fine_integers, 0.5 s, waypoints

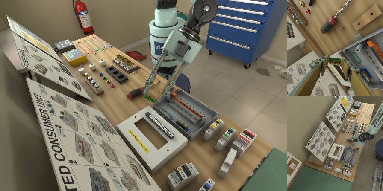R 842 251 105, 59 -34 -73, -15 85 -51, 48. Base. Camera 1275 465 534, -63 -39 -67, -44 89 -10
84168,25086,10474,-4043,24558,-6162,4829,0,0,0

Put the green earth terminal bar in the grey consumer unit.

83587,31572,6033,5490,24922,-1852,3565,2,3,0
